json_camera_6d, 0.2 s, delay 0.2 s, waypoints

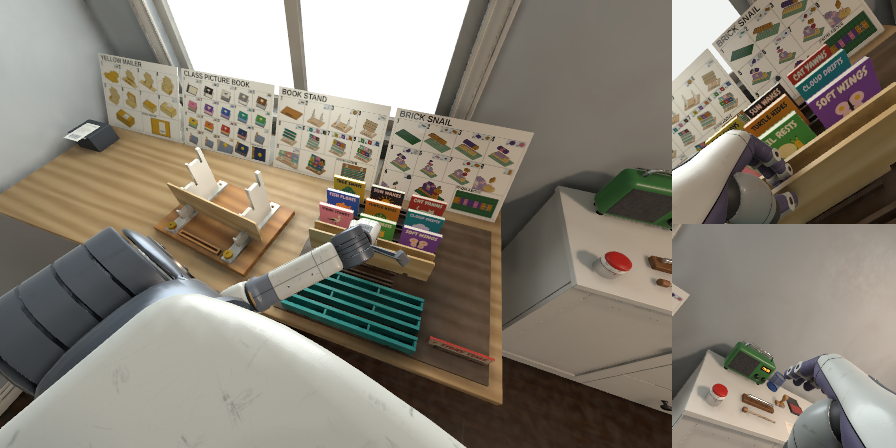R 594 191 324, 32 18 93, 50 -86 0, 96, tips 15 -12 123, 21 106 124, 4 106 125, -13 107 122, -28 104 102. L 91 65 759, 5 52 85, -33 81 -48, 1, tips 15 -40 124, 23 -56 125, 6 -56 125, -10 -40 58, -21 -40 53. Base. Head 37 52. Camera 751, 0 -61 -79
{"right": {"position": [0.594, 0.191, 0.324], "rotation": [-0.804, -0.469, 0.365, 0.503, -0.864, -0.003], "gripper": 0.096, "thumb": [0.015, -0.012, 0.123], "index": [0.021, 0.106, 0.124], "middle": [0.004, 0.106, 0.125], "ring": [-0.013, 0.107, 0.122], "little": [-0.028, 0.104, 0.102]}, "left": {"position": [0.091, 0.065, 0.759], "rotation": [0.942, 0.262, -0.211, -0.334, 0.813, -0.478], "gripper": 0.001, "thumb": [0.015, -0.040, 0.124], "index": [0.023, -0.056, 0.125], "middle": [0.006, -0.056, 0.125], "ring": [-0.010, -0.040, 0.058], "little": [-0.021, -0.040, 0.053]}, "base": [0.000, 0.000, 0.000], "head": [0.638, 0.914]}

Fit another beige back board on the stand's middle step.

{"right": {"position": [0.594, 0.191, 0.325], "rotation": [-0.804, -0.465, 0.371, 0.495, -0.869, -0.015], "gripper": 0.096, "thumb": [0.015, -0.012, 0.123], "index": [0.021, 0.106, 0.124], "middle": [0.004, 0.106, 0.125], "ring": [-0.013, 0.107, 0.122], "little": [-0.028, 0.104, 0.102]}, "left": {"position": [0.081, 0.006, 0.688], "rotation": [0.942, 0.262, -0.211, -0.333, 0.813, -0.477], "gripper": 0.000, "thumb": [0.018, -0.064, 0.114], "index": [0.021, -0.045, 0.120], "middle": [0.005, -0.044, 0.119], "ring": [-0.010, -0.040, 0.058], "little": [-0.021, -0.041, 0.052]}, "base": [0.000, 0.000, 0.000], "head": [0.629, 0.912]}
